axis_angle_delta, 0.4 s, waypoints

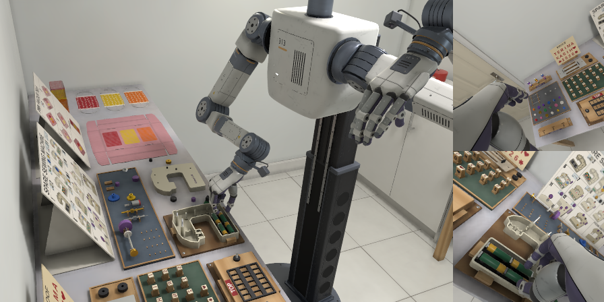R 351 8 60, 1 1 -100, 99 -15 0, 9, tips 15 29 125, 15 64 125, 6 43 73, -9 40 66, -22 39 59. L 320 473 535, 0 0 -100, -100 0 0, 96, tips 15 12 123, 21 -106 124, 4 -106 125, -13 -107 122, -28 -104 102. Base. Camera 939 921 859, -48 -74 -48, -85 53 4

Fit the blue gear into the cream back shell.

right position: 0.5 -0.5 0.7; gripper: 1.9; thumb: 0.0 -1.0 0.0; index: 0.0 1.0 0.0; middle: 0.0 0.1 0.1; ring: 0.0 0.0 0.0; little: 0.0 0.0 0.0
base: 0.0 0.0 0.0
